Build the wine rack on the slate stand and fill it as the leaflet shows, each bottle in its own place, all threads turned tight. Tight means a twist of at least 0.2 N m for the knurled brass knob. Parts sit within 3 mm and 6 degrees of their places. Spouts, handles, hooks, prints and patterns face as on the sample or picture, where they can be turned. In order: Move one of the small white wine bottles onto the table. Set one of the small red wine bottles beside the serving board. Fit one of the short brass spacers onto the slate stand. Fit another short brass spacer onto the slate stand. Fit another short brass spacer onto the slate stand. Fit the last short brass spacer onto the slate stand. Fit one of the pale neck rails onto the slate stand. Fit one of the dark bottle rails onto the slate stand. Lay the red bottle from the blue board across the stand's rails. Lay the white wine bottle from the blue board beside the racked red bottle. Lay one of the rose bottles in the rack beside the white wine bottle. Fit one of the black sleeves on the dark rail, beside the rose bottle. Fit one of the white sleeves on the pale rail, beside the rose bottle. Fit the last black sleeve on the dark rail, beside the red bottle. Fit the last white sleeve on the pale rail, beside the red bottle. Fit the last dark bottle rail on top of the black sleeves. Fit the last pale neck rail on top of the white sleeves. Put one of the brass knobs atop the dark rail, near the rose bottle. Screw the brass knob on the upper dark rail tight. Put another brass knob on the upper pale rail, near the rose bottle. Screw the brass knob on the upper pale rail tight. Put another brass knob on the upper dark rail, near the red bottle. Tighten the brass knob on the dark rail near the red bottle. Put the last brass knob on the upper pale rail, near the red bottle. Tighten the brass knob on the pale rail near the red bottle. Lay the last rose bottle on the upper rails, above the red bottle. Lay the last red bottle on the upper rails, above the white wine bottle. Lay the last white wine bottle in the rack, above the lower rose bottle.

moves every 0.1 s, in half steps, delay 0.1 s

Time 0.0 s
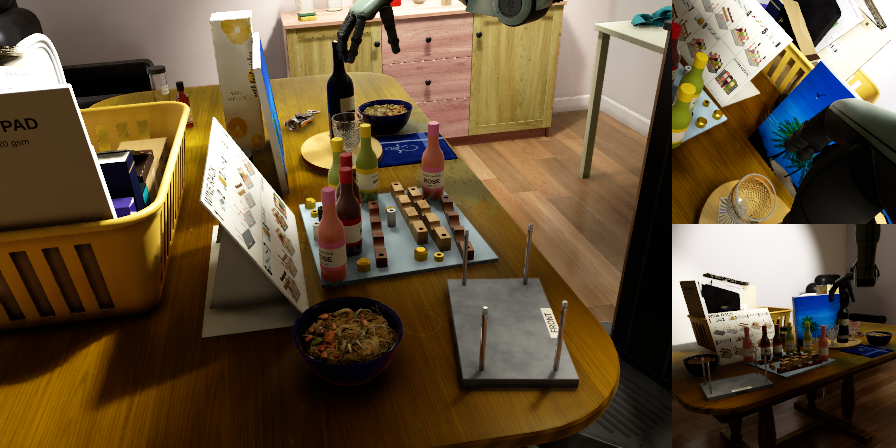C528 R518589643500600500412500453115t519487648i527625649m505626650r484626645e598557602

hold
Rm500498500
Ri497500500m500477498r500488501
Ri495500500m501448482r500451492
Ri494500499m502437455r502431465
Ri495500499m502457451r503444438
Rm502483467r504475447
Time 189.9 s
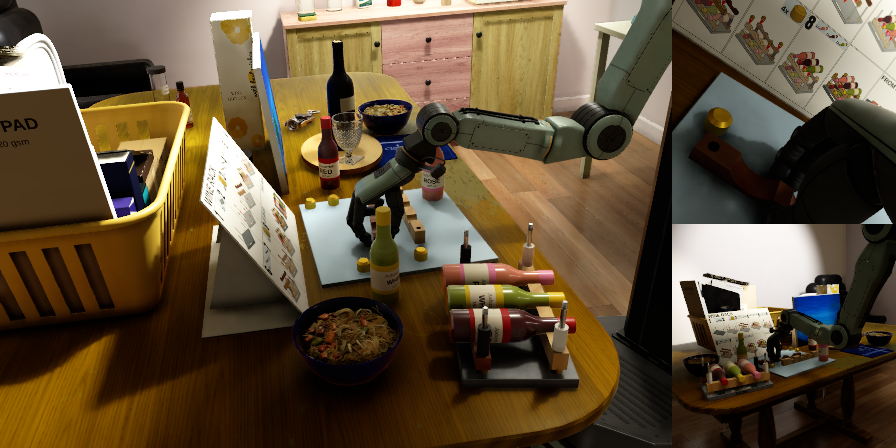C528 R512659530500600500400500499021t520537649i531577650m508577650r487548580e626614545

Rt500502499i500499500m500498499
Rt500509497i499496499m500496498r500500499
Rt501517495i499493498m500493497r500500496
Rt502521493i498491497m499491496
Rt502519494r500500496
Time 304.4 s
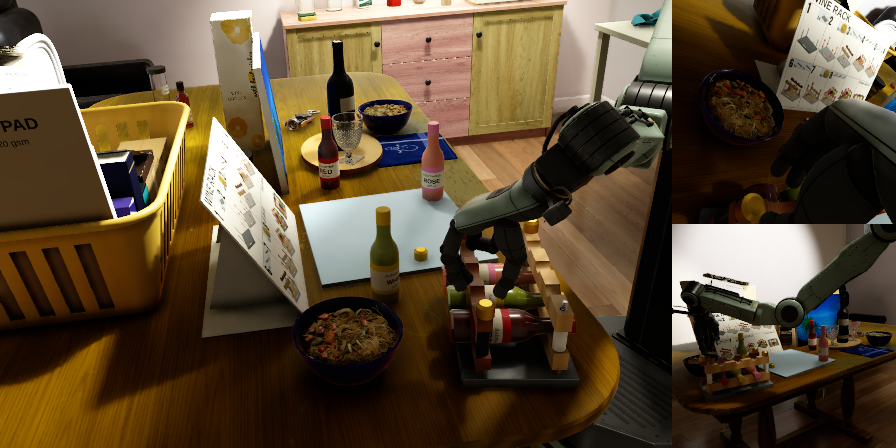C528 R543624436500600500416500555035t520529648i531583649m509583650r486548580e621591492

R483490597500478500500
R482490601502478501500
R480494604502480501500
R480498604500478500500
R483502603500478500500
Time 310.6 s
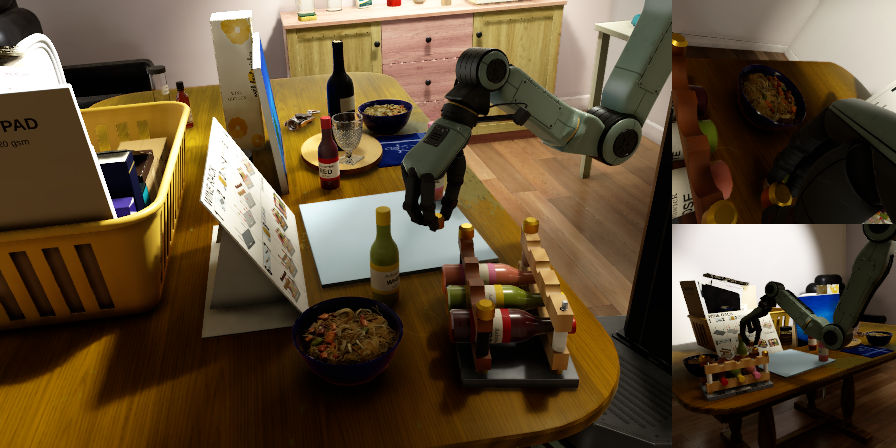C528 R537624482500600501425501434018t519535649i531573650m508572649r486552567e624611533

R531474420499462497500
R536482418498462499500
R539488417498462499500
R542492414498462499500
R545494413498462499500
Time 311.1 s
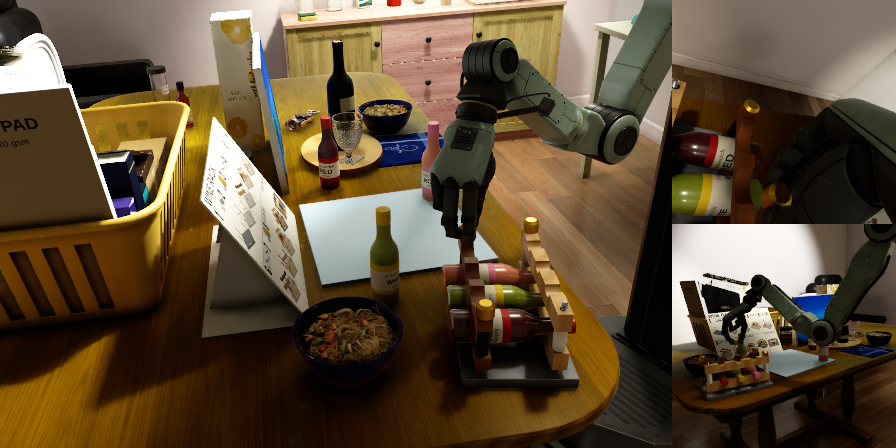C528 R545620462500600502450501413018t519535649i531573650m508572649r486552567e620608525

R547500413498462499500
R547502413498464499500
R548504412498464499500
R545506417497464501500
R542510424498468499500
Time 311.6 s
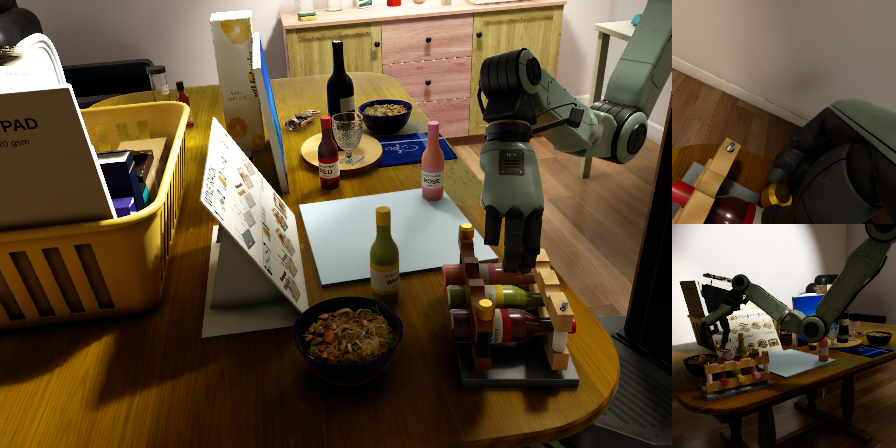C528 R560621435499600501488501401018t519535649i531573650m508572649r486552567e619602512

R533514442498476499500
R519518465498484499500
R509516484
hold
R502500501497500501500
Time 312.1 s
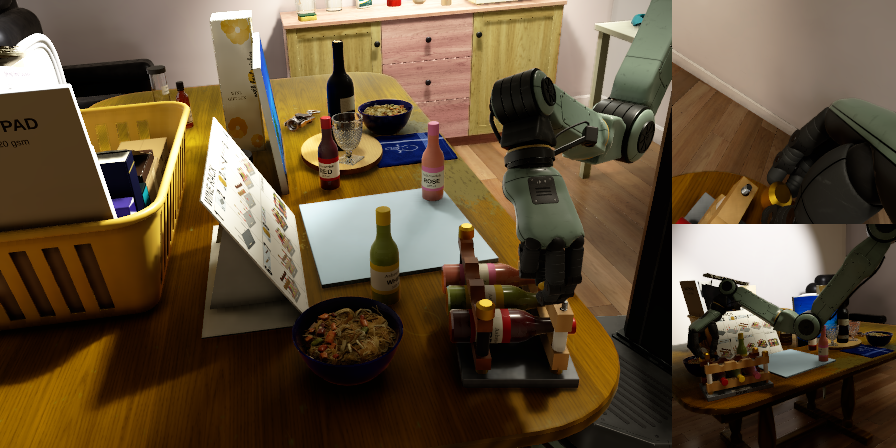C528 R565624426500600501501501400018t519535649i531573650m508572649r486552567e619600508

hold
hold
R509500499499500497500
R522502498500500496500
R529504499
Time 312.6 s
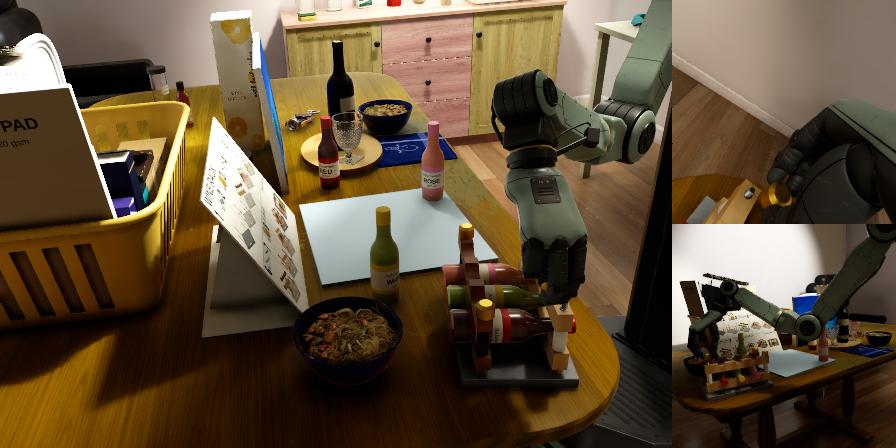C528 R567624426501600500502500400018t519535649i531573650m508572649r486552567e619601508

R527504498501500498500
R518510499
R506514500501500498500
R500514500
R498512499
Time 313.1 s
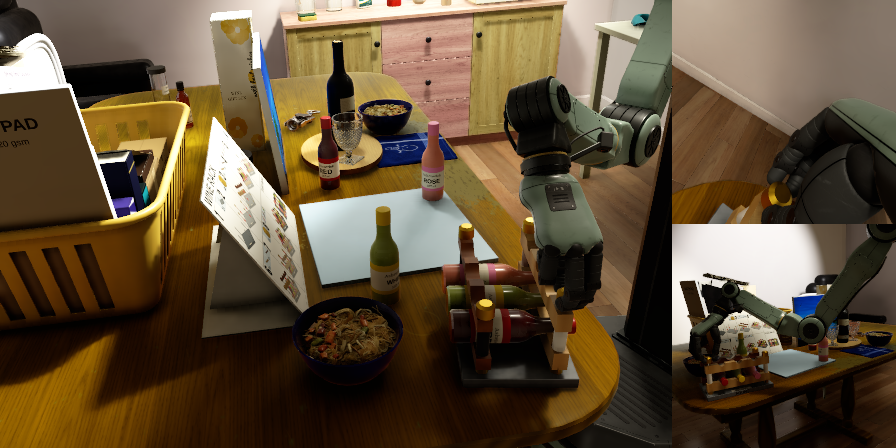C528 R571627425503600500502500400018t519535649i531573650m508572649r486552567e623603509

R500508500
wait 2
Rt501508498i499495498m500497499
Rt500502500i500499500m500499500
Rt500499500i500501500m500501500
hold
Rt500499500i500501500m500501500
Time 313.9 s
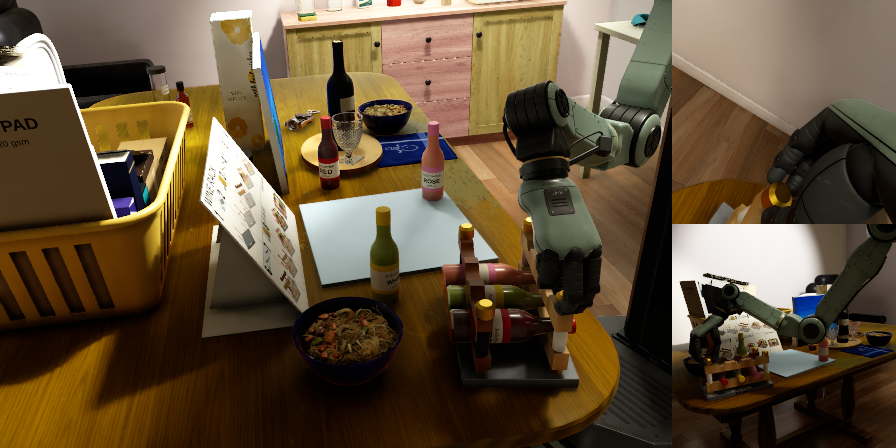C528 R571628425503600500502500400020t519534649i531574650m508573649r486552567e623603509

R500502500i500501500m500501500
Rt500496500i500504500m500504500
Rt500494500i500509500m500509500r500498504
Rt500494500i500509500m500509501r500499506
Rt501497500r500499506
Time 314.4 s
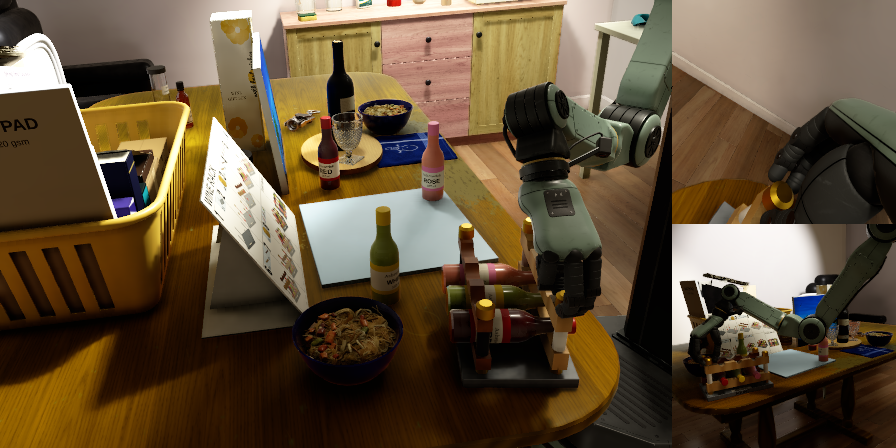C528 R571629425503600500502500400030t519530649i531579650m508578649r486551568e623603509

Rt501500500r500499507
Rm500501500r500499506
Rr500499504
Rr500499502
hold
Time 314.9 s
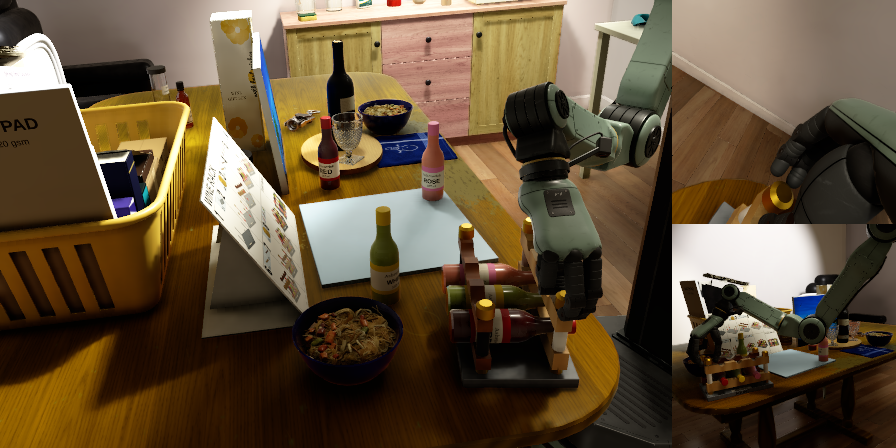C528 R571629425503600500502500400038t520527649i531585650m508584650r487548579e623603509

hold
R504498484
R510496472
R511498474
R515500480
R512500481t501509499
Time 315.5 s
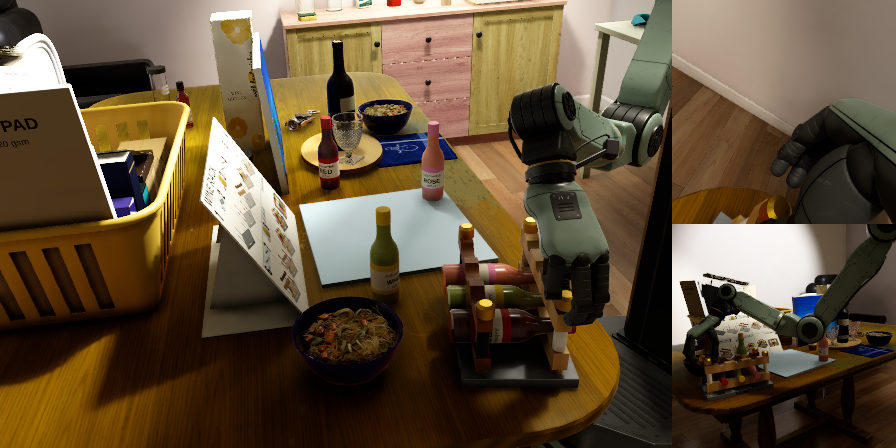C528 R573628421503600501501501400046t518519650i531585650m508584650r487548579e623602507

R508500480t502513499
R502500475t500515498
R494500474t498518498
R483500478t495519497
R475500487t492513498
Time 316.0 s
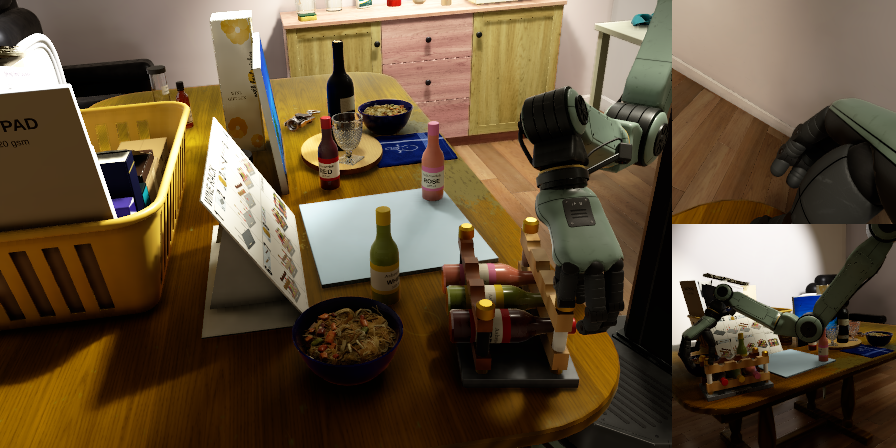C528 R575628417503600501501501400040t526525649i531585650m508584650r487548579e623601505

R472500499t490506498
R475500509t493499500
R484502517t495494501
R492502520t498492502
R500502522t500489502
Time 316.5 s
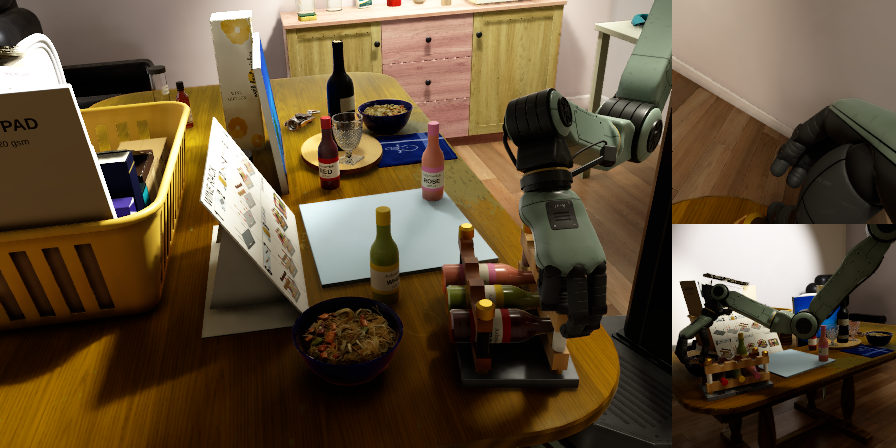C528 R569628417502600500502500400025t515540646i531585650m508584650r487548579e620599504

R504502521t502487502
R511502520t504485503
R517502516t507486503
R522502509t509490502
R523502501t510496501
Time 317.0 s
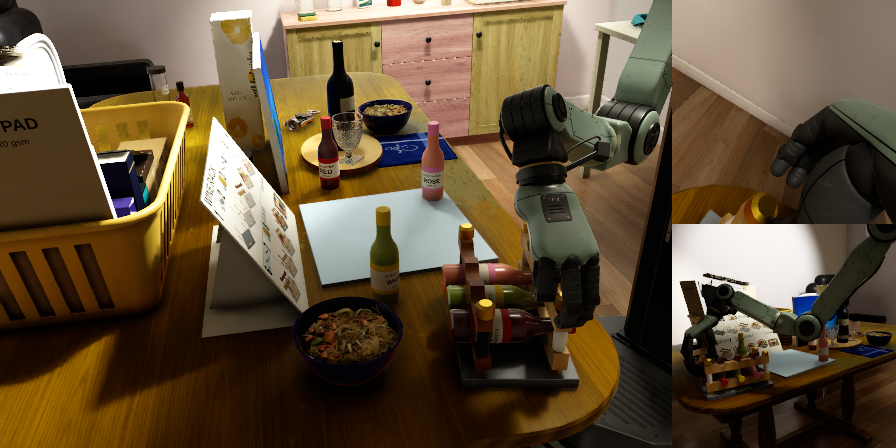C528 R570628421502600500502500400042t514523649i531585650m508584650r487548579e622602507

R522500494t507501500
R518500488t505504500
R511500485t502507499
R506500481t500509499
R500500478t499510499
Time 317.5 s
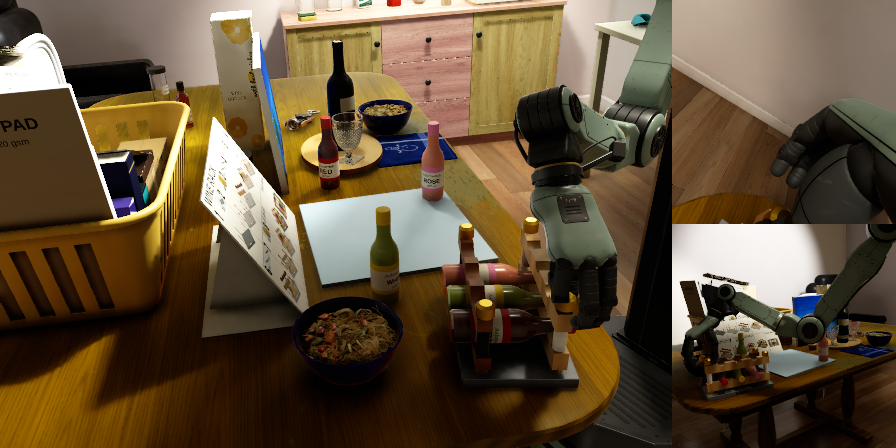C528 R574628420503600500502500400047t524518650i531585650m508584650r487548579e624602507

R495500476t497512499
R485498479t494513498
R476498486t492512498
R470500498t490507499
R472502510t489501500
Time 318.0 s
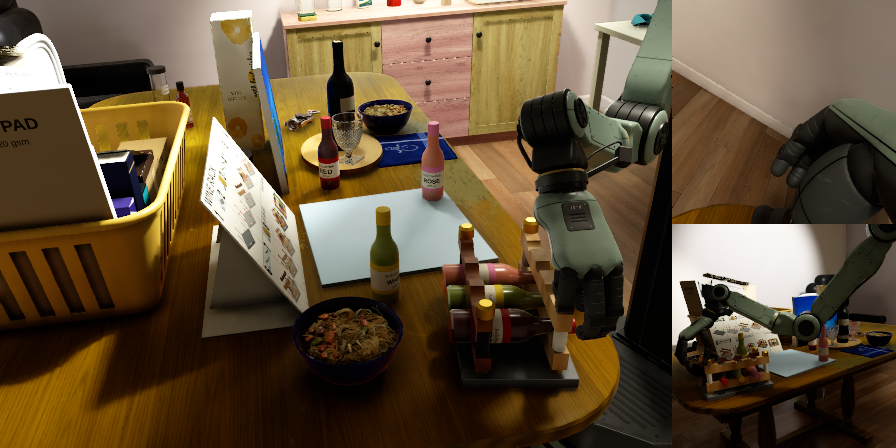C528 R573628414503600500501500400030t526535647i531585650m508584650r487548579e621599503

R480502518t490495501
R488502523t492490501
R496504524t496487502
R503504523t500485502
R511502520t503486502
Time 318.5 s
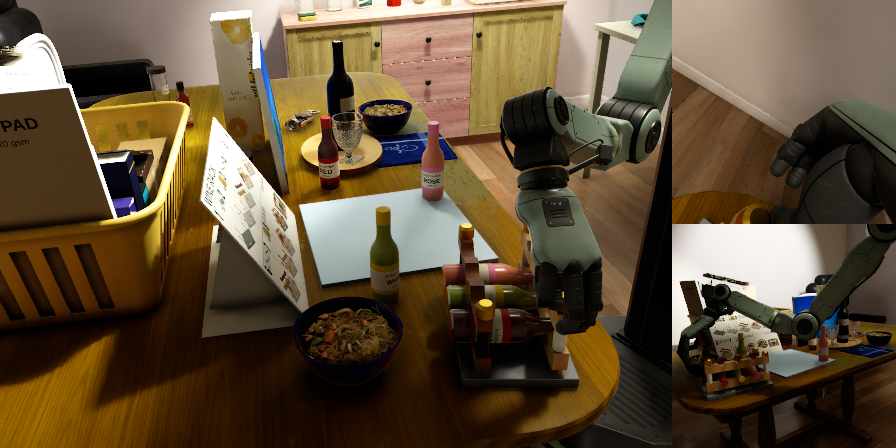C528 R568628419502600500501500400031t512535647i531585650m508584650r487548579e620600505

R515502515t507489502
R518502508t509494502
R521500502t508499501
R519500495t507503501
R515500489t505505500
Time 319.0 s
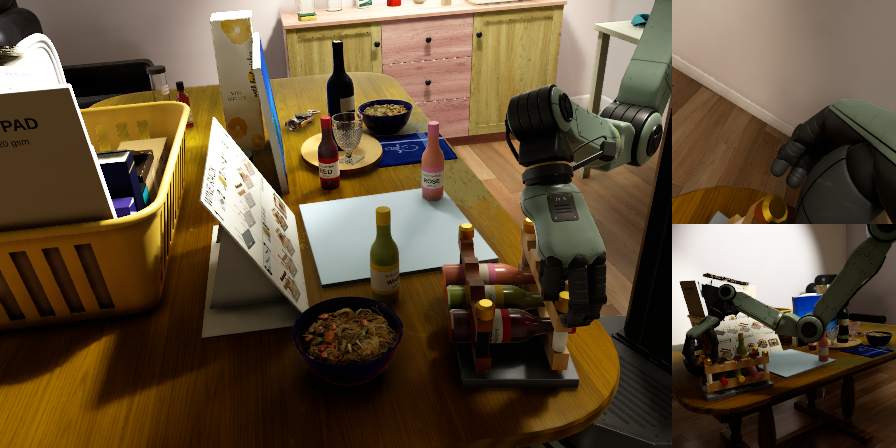C528 R572629422502600500502500400046t518519649i531585650m508584650r487548579e623602507

R511500485t503508500
R506500481t501510499
R501500477t500512499
R493500475t497514498
R482500480t495514498
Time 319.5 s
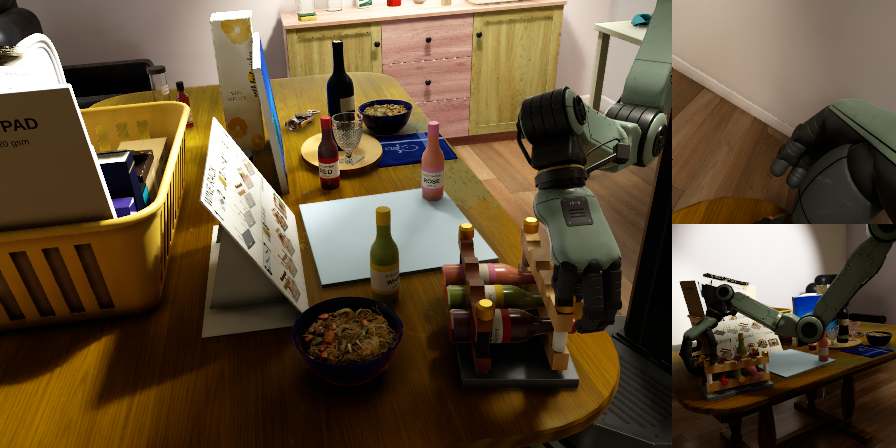C528 R575629417503600501502501400044t527521650i531585650m508584650r487548579e623601505

R475498487t492511498
R470500498t490505498
R473500508t490500499
R480502518t491494501
R488502523t494490502
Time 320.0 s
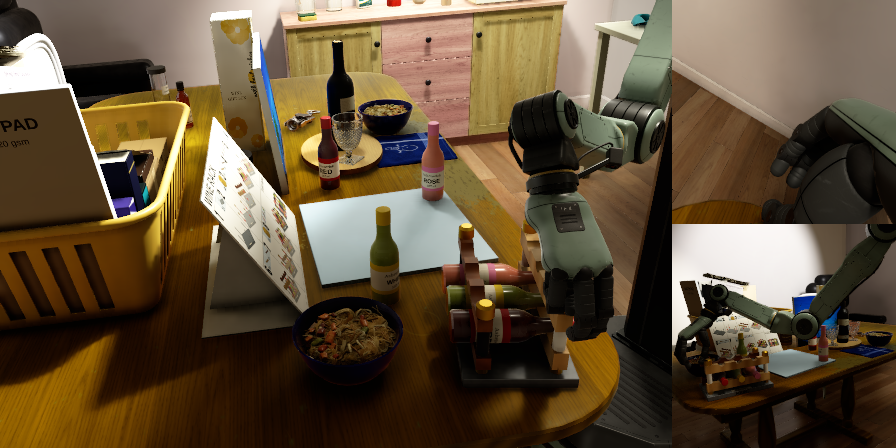C528 R570628415503600500501500400025t519540646i531585650m508584650r487548579e620599503

R496502524t497487503
R503504523t500485503
R509504521t503485503
R515502517t507487502
R520502508t509492501
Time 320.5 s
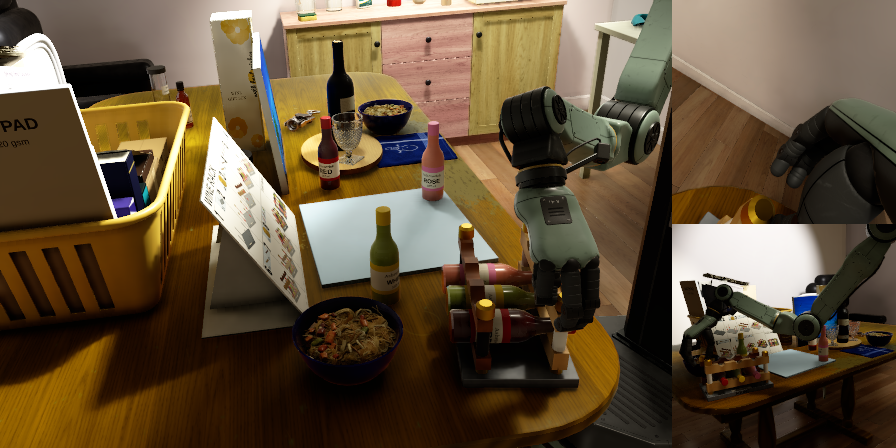C528 R569629421502600500502500400040t512526648i531585650m508584650r487548579e621601507

R522500500t508497501
R518500494t506502500
R514502488t505505500
R511502485t503508500
R505500483t502510499
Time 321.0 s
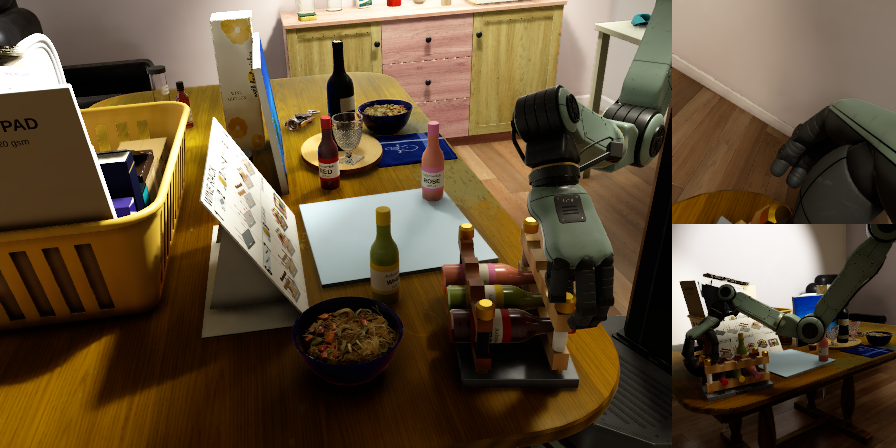C528 R574629420503600500502500400048t522517650i531585650m508584650r487548579e624602507

R500500478t500512499
R493500475t497513498
R482498480t494514498
R474498489t492510498
R470498498t490507499
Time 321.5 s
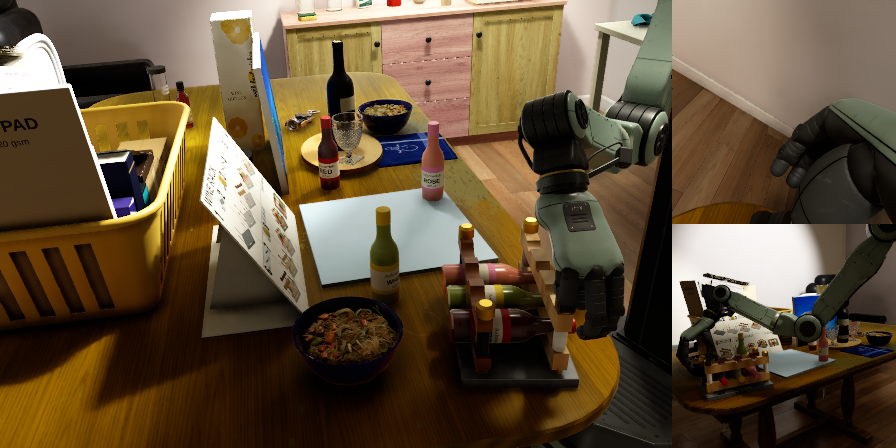C528 R574629415503600501501501400035t528531648i531585650m508584650r487548579e622600503

R470498509t489501500
R480502518t492495501
R488502523t494491502
R494504524t497487502
R501504524t500485503
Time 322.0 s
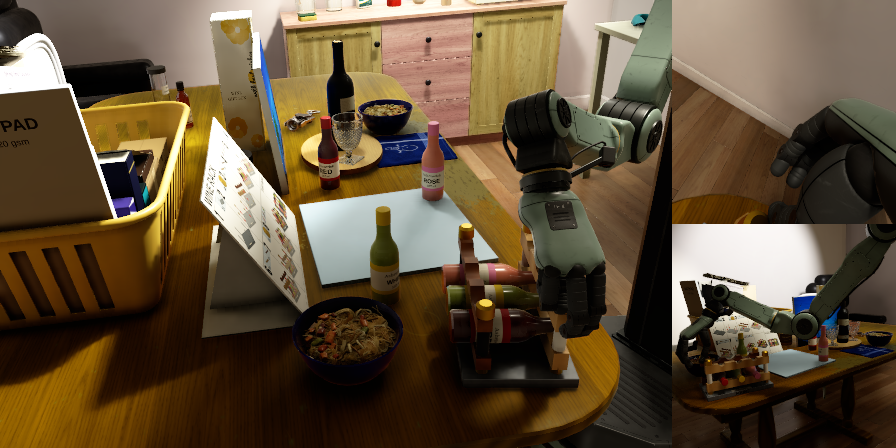C528 R569629417502600500502500400026t514540646i531585650m508584650r487548579e620599505

R510504522t503484503
R516502520t507487502
R515502526t509492501
R510500532t508497500
R504500526t503503500
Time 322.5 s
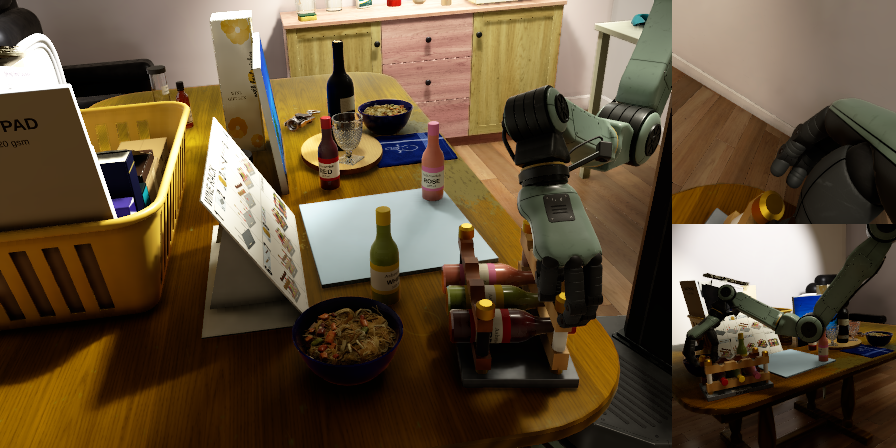C528 R571629424502600500502500400044t518521649i531585650m508584650r487548579e623603509

Rt500506500
hold
Rt499504500
R502500496
R503500482
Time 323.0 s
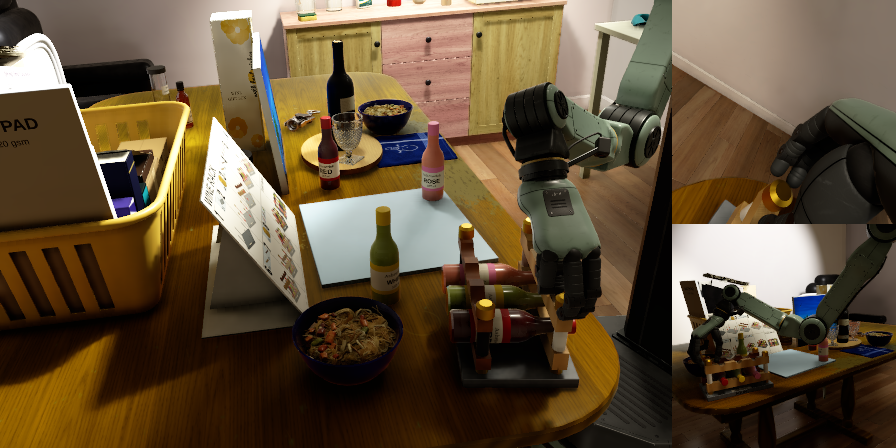C528 R572629426503600500502500400038t519527649i531585650m508584650r487548579e623604510

R508498466
R510498470
R513500479t501504499
R512500481t502510499
R509500478t502513498
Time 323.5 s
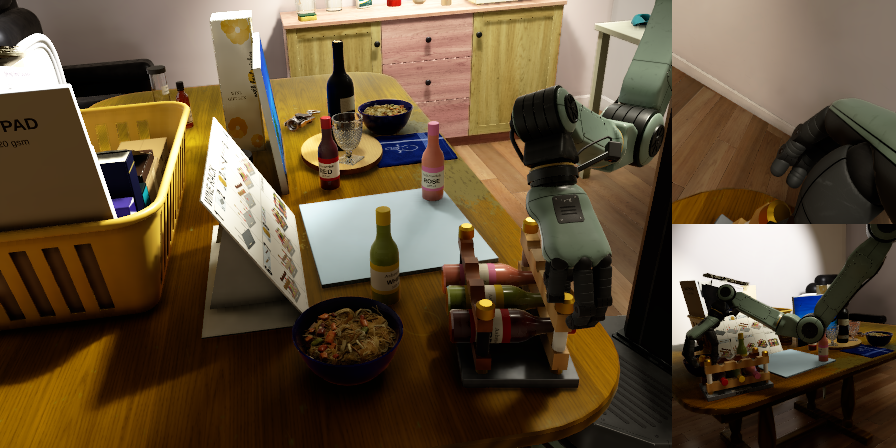C528 R574629420503600501501501400048t518517650i531585650m508584650r487548579e623602507

R502500475t501516498
R494500474t498519497
R483500478t495518497
R473498487t492513498
R471500501t491505499
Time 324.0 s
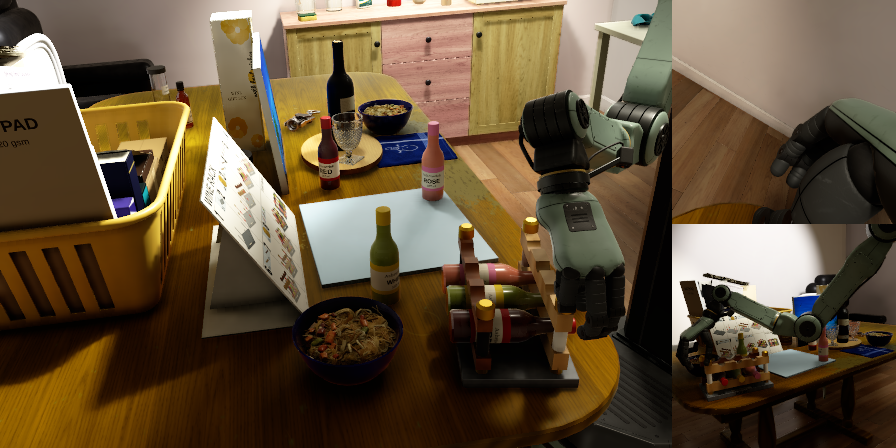C528 R573629415503600501501501400030t524535647i531585650m508584650r487548579e622599503

R476500510t494499500
R485500515t496495501
R492500518t498493502
R498502521t500491502
R504502521t502488503
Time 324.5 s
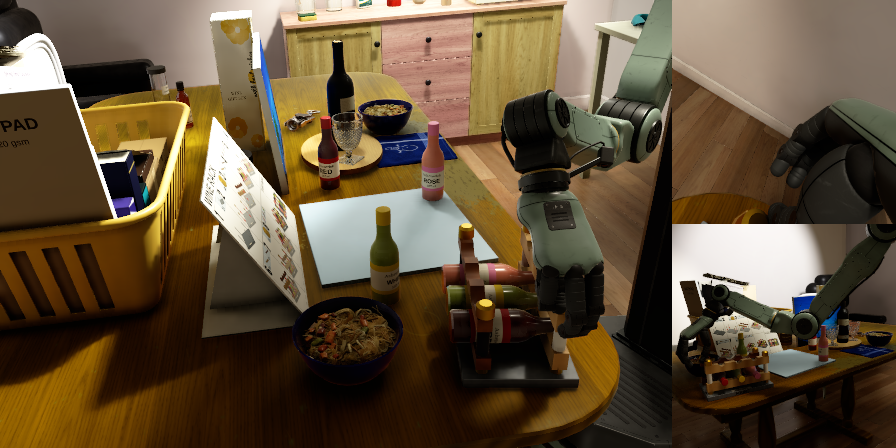C528 R568629417502600500502500400026t515539646i531585650m508584650r487548579e620599505

R511502520t504486503
R518502520t506485503
R520504530t509487502
R518502536t512491501
R508500523t505499500
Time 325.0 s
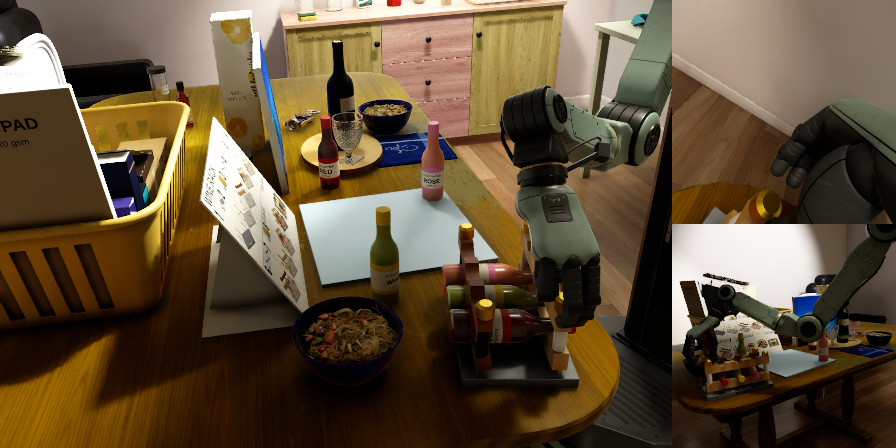C528 R571629424502600500502500400043t519523649i531585650m508584650r487548579e623603509

Rt500504500
Rt498506500
R500500500
Rt499503500i500497500m500498500
R502500501499500502500t499506500i500493500m500495500
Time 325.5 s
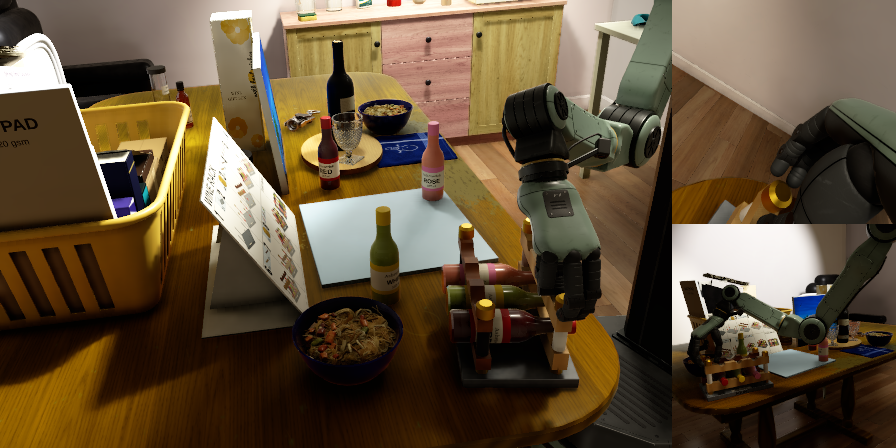C528 R571629426503600500502500400039t520526649i531585650m508584650r487548579e623604510

R500504500500500504500t499508500i500490500m500491500
R500504500500500504500t500510500i500493500m500490500
Ri500493500m500495500
R500500500500502500500t500507499i500499499m500500499
Rt500508497i499494498m500496498
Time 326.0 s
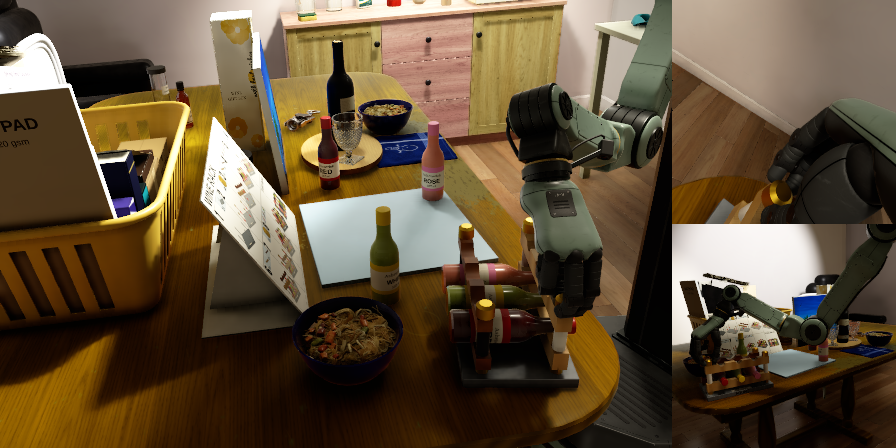C528 R571629426500600500501500400020t520536650i531575651m508575651r487548579e624604510

R500502500500502500500t502521493i498488496m500489496r500501497
R500500500t504532487i497482494m499483493r500500496
R500500500500502500500t504536485i497481493m499482492
R500498500500508500500r500500497
R500498500500532500500i496481493r500500497
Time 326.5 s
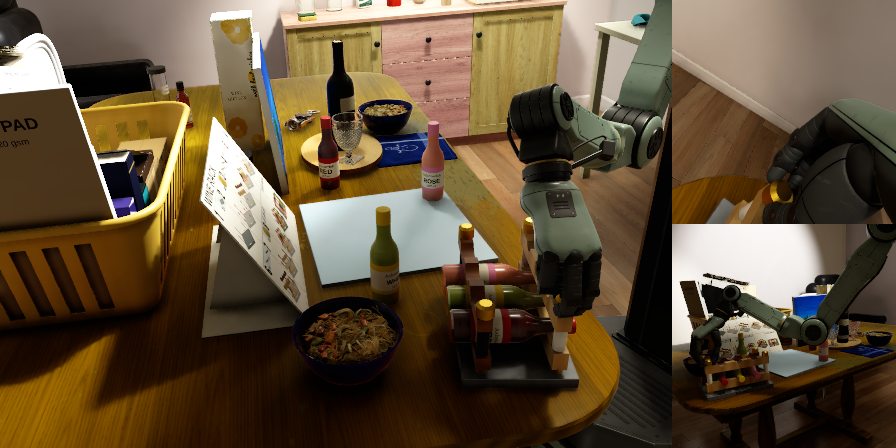C528 R571630426500600500499500400016t519538648i532573650m507573649r487548576e625605511

R503498499499558502500r500500497
R503498499499570502500t506534486i496482493r500501497
R500498500500572500500t507533487i496483494m499484493r500501497
R500498500500572500500t508531488i496484494r500501497
R500498500500572500500t508528490i496486495m500486494r500501497
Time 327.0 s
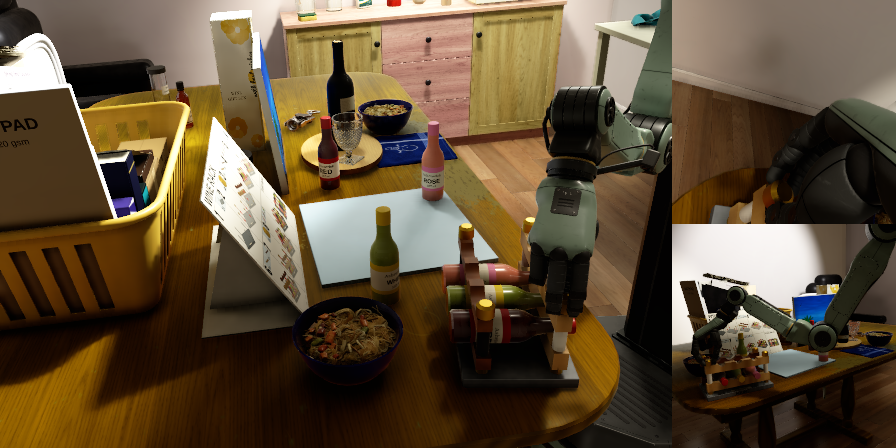C528 R572630426501600500445500417015t517538648i532573650m507573650r486549570e635610512

R501498498500572500500t508526490i497486495m501488494
R501498498502572501500t508527490m500487494r500502499
R499498497502572501500t509528490m500486494r500502499
R498498499500572500500t510529489i496485494m499485493
R498498499500574500500t512530489i496486495
